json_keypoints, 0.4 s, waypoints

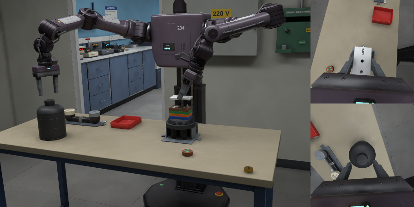R 584 -457 214, 0 0 -100, 94 -34 0, 65. L 426 128 195, 3 -44 -90, -100 -6 0, 53. Base. Camera 1794 584 501, -90 -38 -23, -38 92 -3
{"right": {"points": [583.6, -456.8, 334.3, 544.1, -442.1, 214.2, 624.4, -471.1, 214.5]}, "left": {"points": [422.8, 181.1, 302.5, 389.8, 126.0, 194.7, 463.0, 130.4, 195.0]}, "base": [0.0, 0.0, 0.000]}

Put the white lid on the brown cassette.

{"right": {"points": [584.2, -457.5, 334.4, 544.6, -442.8, 214.2, 625.0, -471.7, 214.6]}, "left": {"points": [422.1, 175.9, 295.7, 390.7, 122.9, 187.9, 454.2, 123.1, 188.0]}, "base": [-0.3, -0.8, 0.000]}
